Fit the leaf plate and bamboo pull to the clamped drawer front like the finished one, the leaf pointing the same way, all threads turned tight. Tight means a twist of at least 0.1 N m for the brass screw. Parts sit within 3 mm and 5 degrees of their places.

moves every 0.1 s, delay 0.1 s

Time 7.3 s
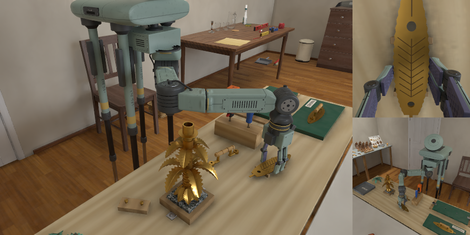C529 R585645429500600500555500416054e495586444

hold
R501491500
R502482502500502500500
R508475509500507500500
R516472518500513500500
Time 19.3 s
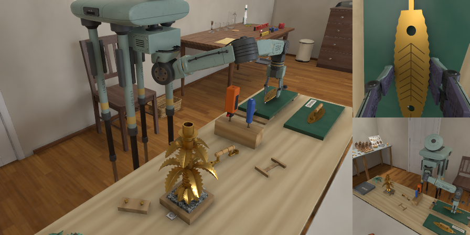C529 R628636565500600500579500438053e567564499

R496504494499507500500
R499503499500503500500
R499502499
hold
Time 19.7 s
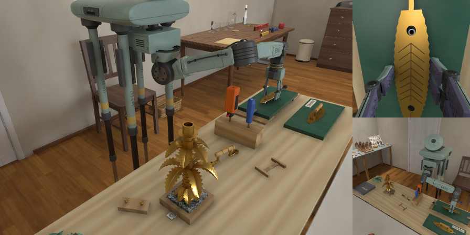C529 R627638564500600500574500433053e567565497

hold
hold
R500501500
R499503500
R499504500
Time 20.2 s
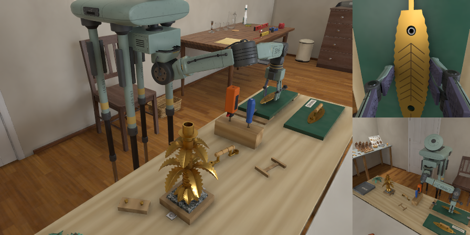C529 R627639563500600500574500433053e567566497

R500504500
hold
hold
hold
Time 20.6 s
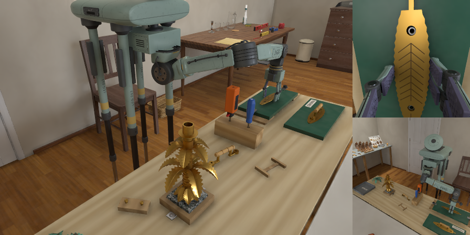C529 R627640563500600500574500433053e567566497

R500500500500500500513
hold
hold
hold
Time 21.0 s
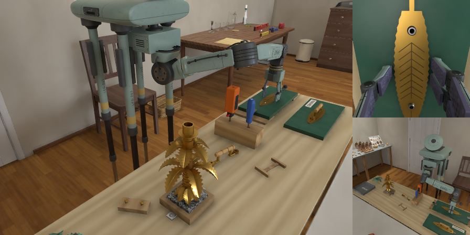C529 R627640563500600500574500433066e567566497

hold
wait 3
R500497500
R500491500e500492500
R500484500e500484500
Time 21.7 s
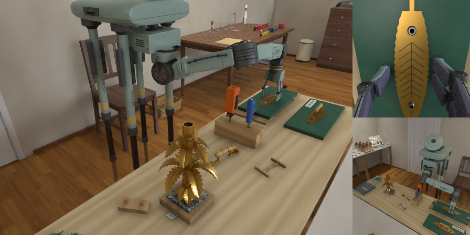C529 R627638563500600500574500433066e567565497

R500482500e501481500
R500487500e501486500
R500494500
hold
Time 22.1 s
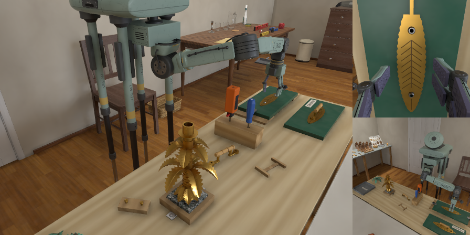C529 R627632563500600500574500433066e567559497

hold
hold
hold
R499494495500501500500
R497487488
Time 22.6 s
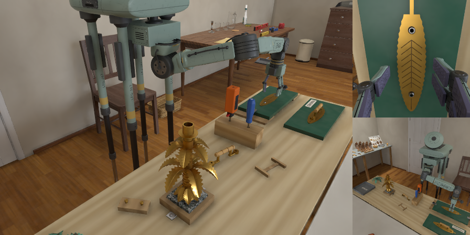C529 R627632563500600500574500433066e567558496

R493485475500501500500
R490487462500501500500e482498469
R489491454500502500500e479506463
R488494451500502501500
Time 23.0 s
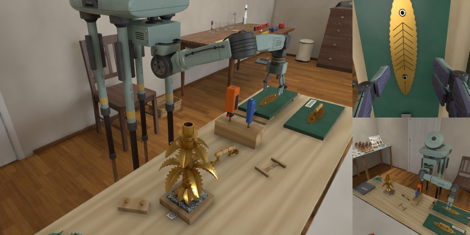C529 R623626548500600500572500431066e559557484

R488496448500502501500
R488497450500502500500
R487499450500502500500
R487499450500502501500
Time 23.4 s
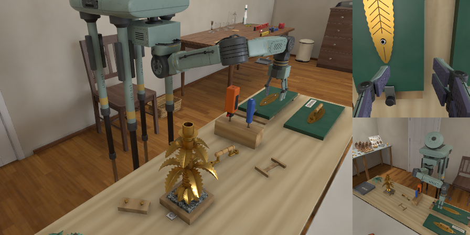C529 R618625528501600500571500429066e546557470

R488499450500502501500
R488499450499502500500
R487499448499502500500
R487498449500502501500
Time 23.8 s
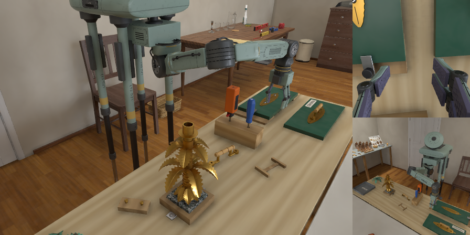C529 R612624506501600500568500427066e532557460

R486499450500503501500
R485499451
R483499451499502500500
R482499450500503500500
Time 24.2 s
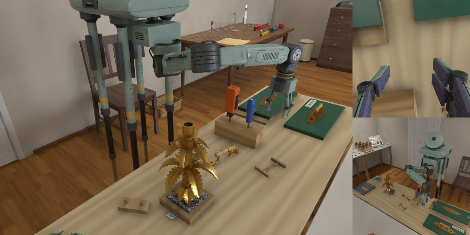C529 R606624484500600500566500425066e519558453

R480499453500503500500
R477499453500502500497
R474499456499502500500
R470499457499503500495
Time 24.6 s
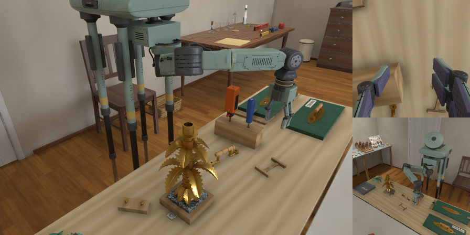C529 R594623461500600500563500422063e505559449

R466499462
R461499468500502501496
R455499478500503501500
R451499488500503500495
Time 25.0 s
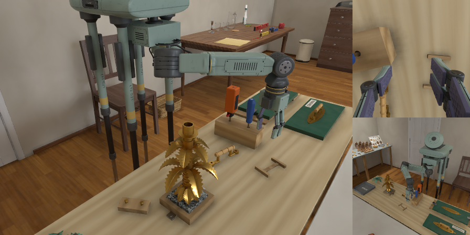C529 R580623448500600500560500420057e487559447

R449500494500502500500
R449502498500502501497
R452507500500502501500
R460510500
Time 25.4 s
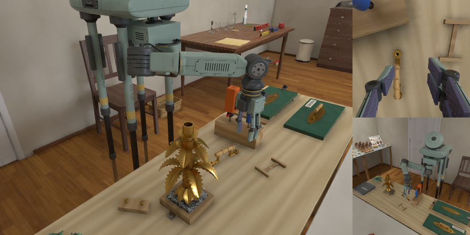C529 R558623446500600500557499418051e465558451

R475513500
R490513500500501501500
R497509500
hold
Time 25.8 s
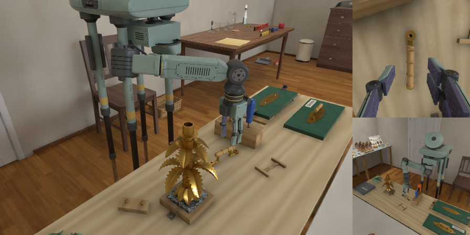C529 R548629446500600500556500417051e458560453

hold
hold
R497504498501500500490
R494509497501500500481
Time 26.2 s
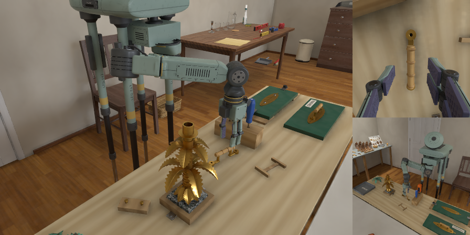C529 R548629446500600500556500417051e458561452

R493515496
R494518496
R497519498
R499519499
